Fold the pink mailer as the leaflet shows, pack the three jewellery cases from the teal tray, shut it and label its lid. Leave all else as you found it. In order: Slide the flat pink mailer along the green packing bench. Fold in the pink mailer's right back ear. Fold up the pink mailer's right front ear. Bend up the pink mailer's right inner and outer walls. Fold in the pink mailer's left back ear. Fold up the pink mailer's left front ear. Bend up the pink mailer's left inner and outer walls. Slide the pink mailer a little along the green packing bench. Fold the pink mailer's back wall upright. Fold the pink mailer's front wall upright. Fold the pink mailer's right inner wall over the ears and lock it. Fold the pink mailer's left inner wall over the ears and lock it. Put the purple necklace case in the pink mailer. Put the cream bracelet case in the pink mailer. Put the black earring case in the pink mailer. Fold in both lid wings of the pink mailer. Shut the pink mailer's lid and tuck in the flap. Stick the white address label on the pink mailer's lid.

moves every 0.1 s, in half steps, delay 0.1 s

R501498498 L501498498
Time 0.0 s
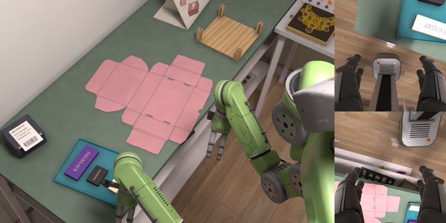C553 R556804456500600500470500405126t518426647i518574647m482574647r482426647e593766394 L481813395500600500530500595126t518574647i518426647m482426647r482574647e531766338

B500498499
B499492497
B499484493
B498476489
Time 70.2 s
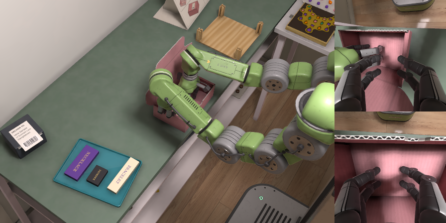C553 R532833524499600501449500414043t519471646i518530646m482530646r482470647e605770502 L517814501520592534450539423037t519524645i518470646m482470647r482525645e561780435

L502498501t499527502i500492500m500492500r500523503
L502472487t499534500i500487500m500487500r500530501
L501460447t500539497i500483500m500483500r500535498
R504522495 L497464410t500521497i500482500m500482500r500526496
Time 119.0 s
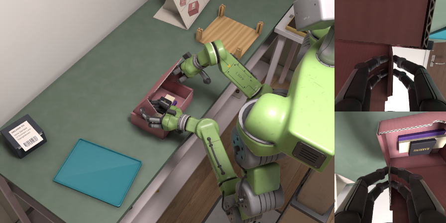C553 R522804531450578536440498420000t519493646i518505645m482506647r482494645e618790479 L491809489413513548453507412005t518510646i518489647m482488646r482511647e569797386

L504508502504502506500t500499499
hold
R499500497
Rt500520489i500475485m500472483r500526485 Lt500500501i500504500m500503500r500495500
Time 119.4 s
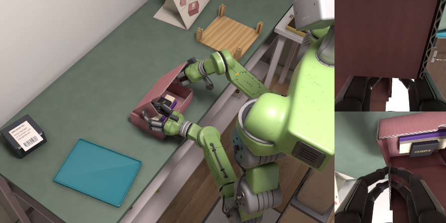C553 R522805530445575538440497420000t519493646i518505645m482506647r482494645e620791478 L491811490413507549451508413006t518511646i518489647m482488646r482511647e569797386

Rt500505498i500493497m500493497r500507497 Lt500501500i500505500m500504500
Rt500499500i500501500m500501500r500499500 L500498500t500501500i500505500m500504500r500494499
R501500498t500499500i500501500m500501500 L500498500i500505500m500504500r500499499
R504498495t500499500i500502500m500502500r500499500 L500500500m500504500
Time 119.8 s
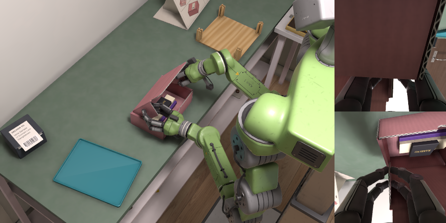C553 R522805530445575538441498420000t519491647i518507646m482508647r482492646e620791478 L491811489413507549452507413004t518513647i518493647m482492646r482509648e569797386

R518488486t500499499m500502499r500499499 Lt500491497i500511495m500511495r500485494
R533478478t500494499i500507500m500508499r500494499 Lt500480490i500525484m500525485r500470483
R542470472t500487499i500513501m500513500r500487500 Lt500471483i500535473m500536473r500459471
R548468479t500481499i500518501m500517501r500480500 Li500534473m500537472r500460470
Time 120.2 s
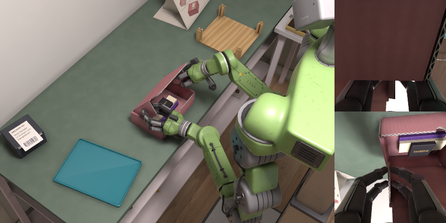C553 R527802527445575538441498419009t519485647i518511646m482512646r482487646e625790476 L491811490413507549451507413000t518511646i518498645m482494646r482507647e569797386

R549470513502494496500t500479499i500520501m500518501r500481501 Lr500461471
R544472548504482491500i500518500m500517500r500484500
R526472566508462479500t500493500 Li500533474
R507472568512444470500
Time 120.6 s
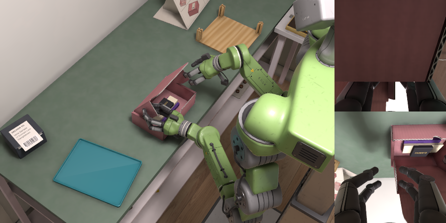C553 R537796531445576534449502414053t519463646i518532647m482532647r482466647e624788476 L491811490413507549451507413000t518510645i518498645m482494646r482506646e569797386

R492468563514436467500t500500501i500503500r500498500
R484466552514436467500
R476462542514436467500
R468460534514434467500
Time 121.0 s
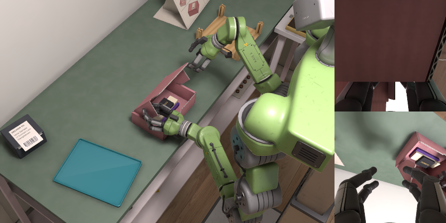C553 R535789543453586518495517402058t519463647i518537647m482537647r482463646e608778491 L491811490413507549451507413000t518510645i518498644m482494646r482506646e569797386

R461460521513434468500
R455464510513436468500
R452466499516436468500
R447468486516434468500
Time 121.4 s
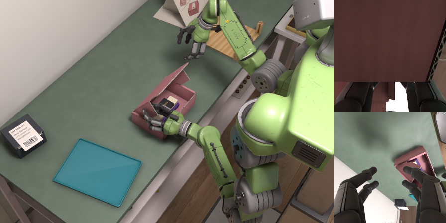C553 R526781548468595507545521413058t519463647i518537647m482537647r482463646e594760501 L491811490413507549451507413000t518510645i518498644m482494646r482506646e569797386

R444470469513434468500 Li500533475
R441472452511442472500
R438476430510460480500
R437482410505480489500
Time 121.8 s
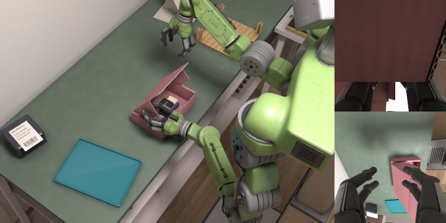C553 R514775540487599506581514444058t519463647i518537647m482537647r482463646e581744500 L491811490413507549451507413000t518510645i518498645m482494646r482506646e569797386

R440490394
R445496387500498500500
R452500384
R462502395
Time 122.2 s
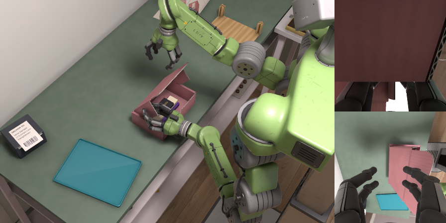C553 R502773518490599507585512449058t519463647i518537647m482537647r482463646e574743491 L491811490413507549451507413000t518510645i518498645m482494646r482506646e569797386

R480502439
R495500482 Lt501473484i500532476m500537472
R502498501
hold
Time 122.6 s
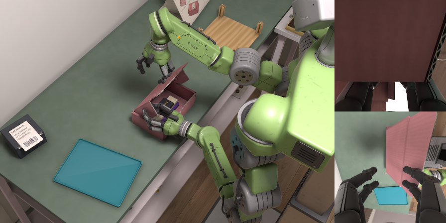C553 R498774506490599507585512449058t519463647i518537647m482537647r482463646e573743488 L491811489413507549451507413000t518510645i518498645m482494646r482506646e569797386

hold
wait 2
R503498499
hold
hold
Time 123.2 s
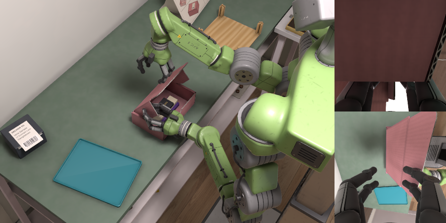C553 R498773507490599507585512449058t519463647i518537647m482537647r482463646e573743488 L491811490413507549451507413000t518510645i518498645m482494646r482506646e569797386

R519512489497508496500t500501500
R535526479493512492500
R538538476492510489500
R532546480492504489500
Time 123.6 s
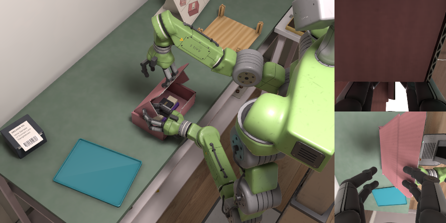C553 R503778503494600503582507443057t519464647i518536646m482536647r482463646e576745487 L491811489413507549451507413000t518510645i518498645m482494645r482506646e569797386

R519554487491500487500
R510560494489500481500e488506507
R500560500488500479500e473498514
R496556505487500481500i500502501m500502501e465498517 Le499502502
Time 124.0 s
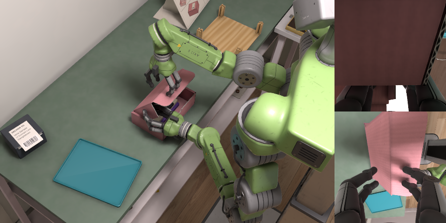C553 R506787501505600497582494443056t519464647i518535646m482535646r482463646e576746487 L491811489413506549451507413000t518510645i518498645m482494645r482506646e569797386

R492550507486500482500m500502501
R494540508488500483500m500502501
R497522505494500490500
R501510503
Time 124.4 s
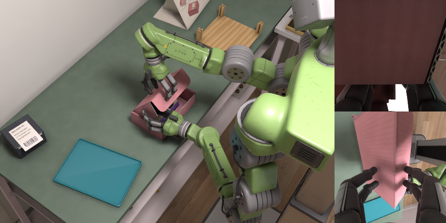C553 R504796502519597486580476444059t519464647i518539647m482539647r482463646e566744492 L491811490413507549451507413000t518510645i518498645m482494645r482506646e569797386

Ri500498500
Ri500497500m500498500
Rm500497500
Ri500496500
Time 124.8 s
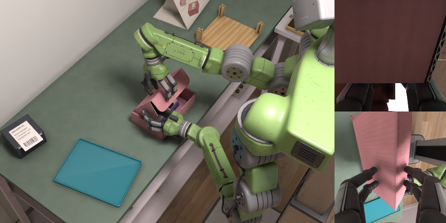C553 R504796502519597487580477444059t519464647i518539647m482539647r482463646e566744492 L491811489413507549451507413000t518510645i518498645m482494645r482506646e569797386

Rm500496500 L503498499t500486493i500518490m500521488r500478488
Ri500495500 Lt500501500i500501500m500501500r500499500
Rm500496500 Li500499500m500499500r500501500
Rm500496500 Lt500501500i500499500m500499500r500501500
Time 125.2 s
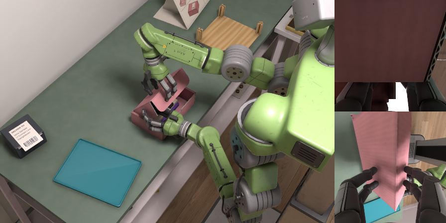C553 R504796502519597487580477444058t519464647i518538647m482538647r482463646e566744492 L491811489413507549451507413000t518513646i518497646m482493646r482509647e569797386

Rm500496500 L513498491t500500499i500498499m500499499r500501499
Ri500496500 L532496480t500501499i500497499m500498499r500501499
L547496463t500505499i500489500m500492500r500508499
Ri500495500m500496499 L553496445t500506500i500489501m500492501r500509499
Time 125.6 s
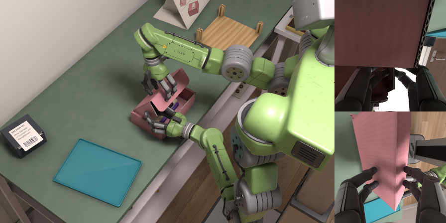C553 R504796502519597487580477444057t519464647i518537647m482537647r482463646e566744492 L497810485413507549451508413007t518515646i518493645m482490645r482511646e569796380

L538496430t500505501i500491502r500507500
Ri500496500 L507498417t500500501m500497501r500503501
Rm500497500 L490500429t500497501i500498501r500500501
Rr500501500 L492500461t500497500
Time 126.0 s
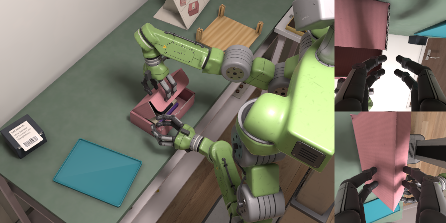C553 R504796502519597487580477444057t519463647i518536647m482535646r482463646e566744492 L500810470413508549451508413018t518518647i518484646m482482647r482518647e573792365

Rm500498500 Li500499500
hold
hold
Rm500499500r500502500
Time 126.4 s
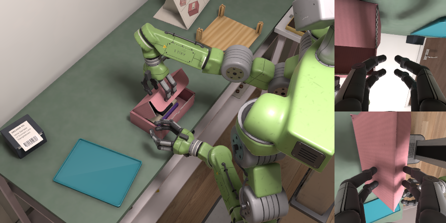C553 R504796502519597487580477444057t519463647i518536647m482535646r482463646e566744492 L500810469413507549451508413017t518517646i518483646m482483647r482517647e574791365

Ri500497499
L502498501
hold
Rt499500500i500497500m500499501
hold
Ri500497500
R504504502502500501500t500506499i500491499m500492499r500508499
R508514497511502514500t501507499i500490499m500490498r500510499
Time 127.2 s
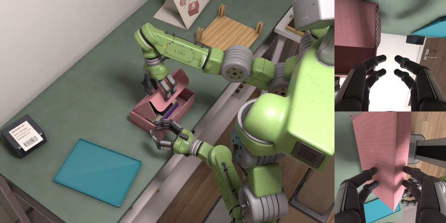C553 R504796502519597487580477444057t518463647i518537646m482536647r482463646e566745492 L500810469413507549451508413017t518517646i518483646m482483647r482517647e574791365

R513524491520504527500r500509499e563564470 Le500498500
R518528486524504534500e576572466 Le500496500
R518526486523502531500
R517526488522500528500
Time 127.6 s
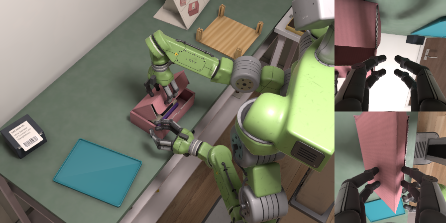C553 R506800501499600500581501441047t519468646i518531646m482531646r482468646e581759485 L500810469413507549451507413017t518517646i518483646m482483647r482517647e574791365

R512522493517500524500i500497500m500496500
R506516496510500516500
hold
hold
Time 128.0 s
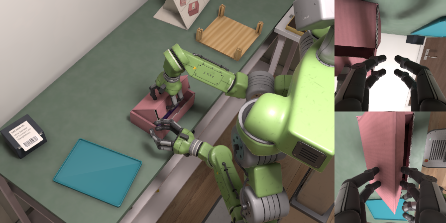C553 R508803500485598510579518442046t519469646i518530646m482530646r482470646e589766482 L500810469413507549451508413017t518517646i518483646m482483647r482517647e574791365

hold
R507514495507500508500m500497500r500502500
R514528489514500518500t500501500i500499500m500499500r500501500
R519536487516500521500t500499500i500501500m500501500r500499500
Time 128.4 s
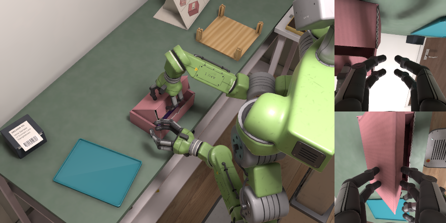C553 R508805499481597514578523442046t519469646i518531646m482530646r482470646e594770481 L500810469413507549451508413017t518517646i518483646m482483647r482517647e574791365

R517532488515500520500t500499500i500499500m500499500r500501500
R512522493501500503500t500501500i500499500m500499500r500501500
R506512496488500483500t500501500
R505512498487500481500t500507499i500491498m500491498r500511498
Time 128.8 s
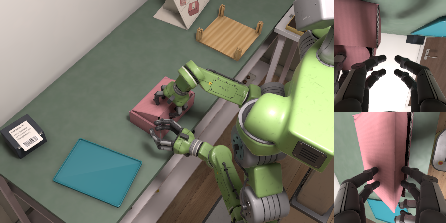C553 R511810497474595518576532444051t519466646i518533647m482533646r482466646e599773479 L500809469413507549451508413017t518517646i518483646m482483647r482517647e574791365

R506518496491500487500
R506520496480500473500m500492499
R506520496470500457500i500493499r500510499
R503520499472500462500t500505500i500491499m500491499r500512499
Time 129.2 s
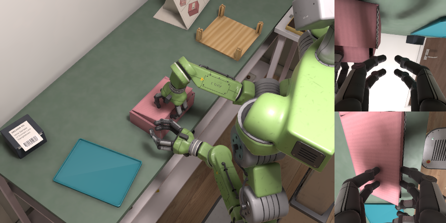C553 R512813496492599506580510441040t519472646i518528645m482528646r482468646e589768482 L500810469413507549451508413017t518517646i518483646m482483647r482517647e574791365

R503522499483500476500t500496501i500505501m500505501r500499501 L500500500
R503514499492500489500m500507501
Rt500493501
Rt499493501r500493501
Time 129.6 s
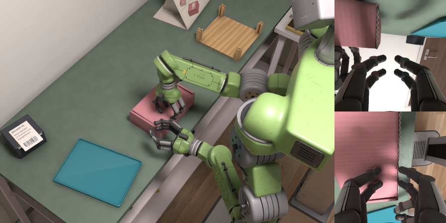C553 R513816495507600495580491441042t519472645i518530646m482530646r482473646e584765484 L500810469413507549451508413017t518517646i518483646m482483647r482517647e574791365

Rt499494501i500501500r500494501
R501500503t500500501i500498500m500498500r500500501 L497496505496500505500t500503500i500497500m500497500r500503500
R501478507t500507501i500492500m500492500r500507501 L483478521474504525500t500509500i500491500m500492500r500508500
R502454514496508500500t500502500i500498500m500498500r500500501 L469458536452508548500t500511500i500489500m500489500r500510500
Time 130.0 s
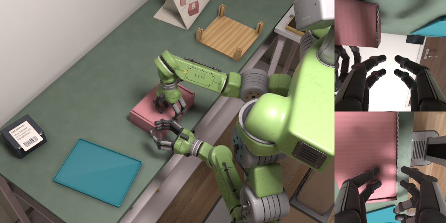C553 R513816495507600495580491441045t518470646i518531646m482530646r482470646e584764485 L499809469413506549451503413020t518518646i518482646m482482647r482518647e574791366

R506450529487536498500t500512497i500482496m500482496r500518495 L462452546441508558500r500508500
R511464543478564496500t500523491i500467486m500467486r500534485 L462454546437506561500
R512478554471578495500t500503501i500498501m500498501r500504501e501492545 L459456545438502559500
R512484563469582494500t500495502i500505503m500505503r500494503e505496549 L454460540438500559500e494514550
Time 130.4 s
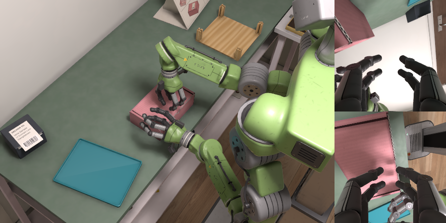C553 R514807502505598481557482420003t518488642i518507640m482507640r482494640e583761491 L491799479416492554458447427040t518528646i518472646m482472647r482527647e574793377

R513488575470582492500t500491505i500514507m500513506r500486506 L451466538437500558500e489516550
R513490584472578493500 L447476532434498555500e486512549
R515488589473574496500 L444480529435496553500e481502549
R516494592476570495500 L441486525433494552500e476500546
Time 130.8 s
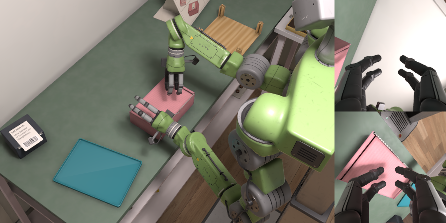C553 R516805516494593463509463407024t518480646i518519646m482519646r482481646e584762500 L481793486420485559485411457040t518528646i518472646m482472647r482528647e573796385

R515498589478562496500 L439488522433494552500
R514498582481554498500 L436492518433496552500
R509498551490532497500 L434496513433496552500
R503498517498512499500 L435496506434496550500
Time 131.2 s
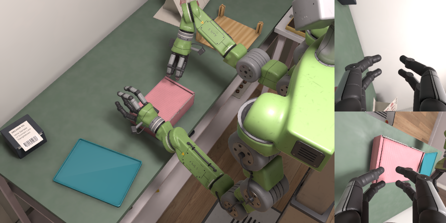C553 R518804536475585453464447423024t518480647i518520647m482520646r482480646e587766512 L466790492425485564529405512040t518528646i518472646m482472647r482528647e565797397

L445500498446496538500
L457502493462496528500
L465500494468498525500
L466500497468500525500
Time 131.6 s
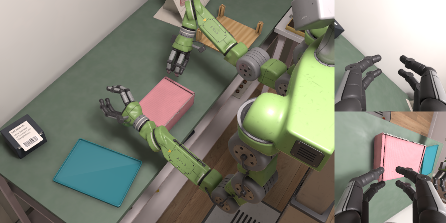C553 R518804537475585454462447424024t518480647i518520647m482520646r482480646e587767512 L455790493426489567552427545040t518528646i518472646m482472647r482528647e559800401

L454504494458500531500
L437506488444498542500
L428508479434500550500
L424514473428500552500
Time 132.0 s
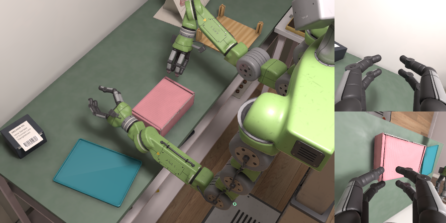C553 R518804537475585454462448424024t518480647i518520647m482520646r482480646e587767512 L444791492429494570566462565040t518528646i518472646m482472647r482528647e551799405

L425514466429502550500
L426516460429504550500
L428518452429506550500
L428520446430506549500
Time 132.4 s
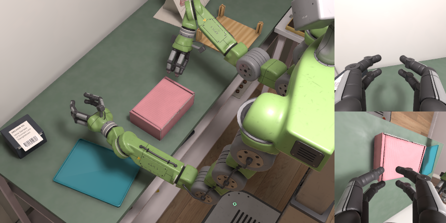C553 R518804537475585454462448424024t518480647i518520647m482520646r482480646e588767512 L427795484431504572571525566040t518528646i518472646m482472647r482528647e540796407

L430526438427508545500
L434534430425512541500
L441540420424516539500
L448542413425520535500
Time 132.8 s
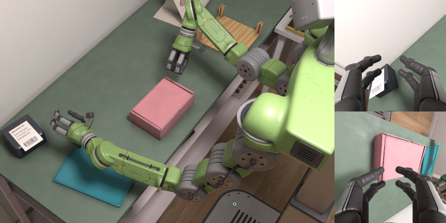C553 R518804537475585454462448424024t518480647i518520647m482520646r482480646e588767512 L413802471433520571558574533040t518528646i518472646m482472647r482528647e528792405

L457538415433520530500
L467532422441520525500
L475526428448518520500
L479522432454518518500
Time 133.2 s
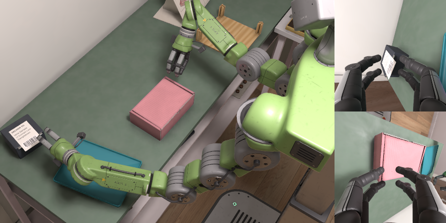C553 R518804537475585454462448424024t518480647i518520647m482520646r482480646e588767512 L404810455437537568543590491040t518528646i518472646m482472647r482528647e521788402

L487514454468512511500
L496506480487504505500
L501498498497500501500
hold
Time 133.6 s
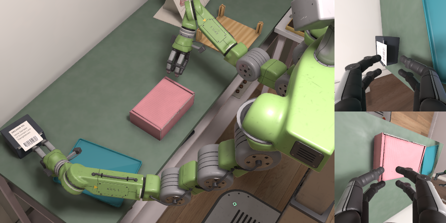C553 R518804537475585454462448424024t518480647i518520647m482520646r482480646e588767512 L401814445439547564533588466040t518528646i518472646m482472647r482528647e517786400

hold
hold
hold
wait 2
L482510523t500496500i500504500m500504500r500496500
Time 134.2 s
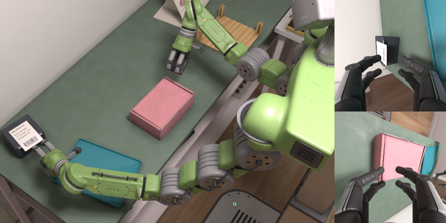C553 R518804537475585454462448424024t518480647i518520647m482520646r482480646e588767512 L401814445439547563533588466040t518528646i518472646m482472647r482528647e517786400

L461522544t500495500i500505500m500505500r500495500
L457518548m500505500r500495500
L464506538t500495500i500505500m500505500r500495500
L472498531499500502500t500495500i500505500m500505500r500495500
